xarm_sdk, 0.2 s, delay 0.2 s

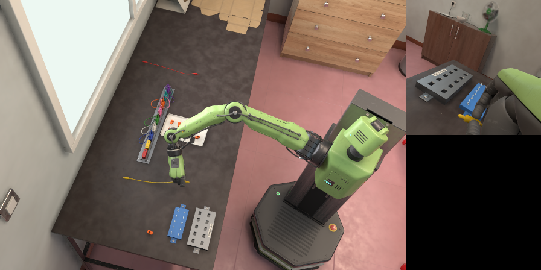R 437 -543 74, 5 34 -94, 84 50 23, 0, tips 19 38 105, 19 56 107, 7 45 63, -11 43 56. Base. Camera 1082 -149 1669, -48 -25 -84, -56 83 7
arm.set_servo_cartesian([436.8, -543.2, 74.0, 166.4, -15.1, 124.4])
arm.set_gripper_position(0)
arm.move_thumb(18.6, 38.0, 105.3)
arm.move_index(18.6, 56.2, 107.2)
arm.move_middle(6.7, 45.3, 62.5)
arm.move_ring(-10.7, 43.2, 55.6)
base.move(0.0, 0.0, 0.0)

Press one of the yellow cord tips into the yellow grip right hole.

arm.set_servo_cartesian([471.4, -554.0, 143.9, 152.2, -4.4, 126.0])
arm.move_thumb(18.6, 42.0, 103.3)
arm.move_index(19.6, 51.2, 104.2)
arm.move_middle(6.8, 45.4, 62.4)
arm.move_ring(-10.6, 43.3, 55.5)
base.move(0.2, 0.0, 0.0)
